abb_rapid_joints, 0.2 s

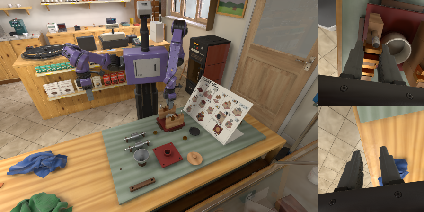R joints 151 58 43 96 79 118 -118, 480 -360 325, 0 0 -100, 97 24 0, 30. L joints 157 -5 21 124 3 -40 -39, 386 121 128, -2 2 -100, 97 22 -2, 27. Torso joints 793. Base. Camera 1300 -119 816, -79 14 -59, 18 98 -1
T_ROB_R: MoveAbsJ [150.8,58.3,42.8,95.5,78.5,118.1,-117.7], vmax, fine, tool0;
T_ROB_R: g_MoveTo 29.7;
T_ROB_L: MoveAbsJ [157.1,-5.4,21.5,124.4,3.0,-39.7,-39.0], vmax, fine, tool0;
T_ROB_L: g_MoveTo 26.5;
Set_torso [793.2];
Set_base [0.0,0.0,0.0];

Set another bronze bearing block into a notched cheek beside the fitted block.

T_ROB_R: MoveAbsJ [150.8,58.3,42.7,95.6,78.5,118.1,-117.7], vmax, fine, tool0;
T_ROB_L: MoveAbsJ [157.3,-5.2,21.2,125.9,1.9,-36.3,-40.0], vmax, fine, tool0;
T_ROB_L: g_MoveTo 0.4;
